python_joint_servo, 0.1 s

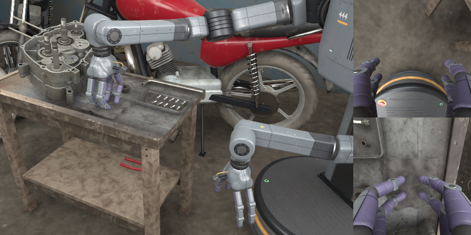R joints 72 24 -57 48 61 -97 -28, 823 -321 681, 0 0 -100, 71 70 0, 32, tips 22 -26 175, 22 25 175, -22 25 175, -22 -25 176. L joints -6 -6 -33 95 -8 -93 123, 452 5 375, 0 0 -100, 0 -100 0, 151, tips 22 88 176, 22 -88 176, -22 -88 176, -22 88 176. Torso joints 386. Camera 943 741 1248, -29 -80 -52, -94 33 2
right.servo_j([1.262, 0.424, -1.001, 0.838, 1.066, -1.690, -0.481])
right.gripper.move(0.032)
right.move_thumb(0.022, -0.026, 0.175)
right.move_index(0.022, 0.025, 0.175)
right.move_middle(-0.022, 0.025, 0.175)
right.move_ring(-0.022, -0.025, 0.176)
left.servo_j([-0.104, -0.104, -0.584, 1.662, -0.144, -1.631, 2.139])
left.gripper.move(0.151)
left.move_thumb(0.022, 0.088, 0.176)
left.move_index(0.022, -0.088, 0.176)
left.move_middle(-0.022, -0.088, 0.176)
left.move_ring(-0.022, 0.088, 0.176)
torso.move(0.386)

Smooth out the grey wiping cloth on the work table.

right.gripper.move(0.034)
right.move_thumb(0.022, -0.027, 0.176)
right.move_index(0.022, 0.027, 0.176)
right.move_middle(-0.022, 0.027, 0.176)
right.move_ring(-0.022, -0.027, 0.176)
